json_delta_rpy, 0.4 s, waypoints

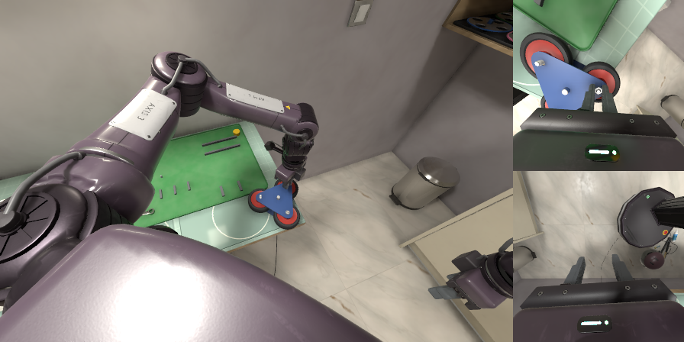R 371 -290 974, 0 1 -100, -82 57 0, 50. L 511 136 857, 0 0 -100, 98 -20 0, 12. Base. Head 30 54. Camera 119 35 1475, 51 30 -81, 50 -87 0

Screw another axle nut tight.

{"right": {"position": {"x": 0.1, "y": 0.1, "z": -0.4}}, "left": {"position": {"x": 0.4, "y": 0.1, "z": 0.5}, "rotation": {"roll": -0.2, "pitch": -0.1, "yaw": -53.2}, "grip": 0.00}, "base": {"forward": 0.1, "left": -0.1, "turn_left": 0.0}, "head": {"pan": -0.1, "tilt": -0.1}}
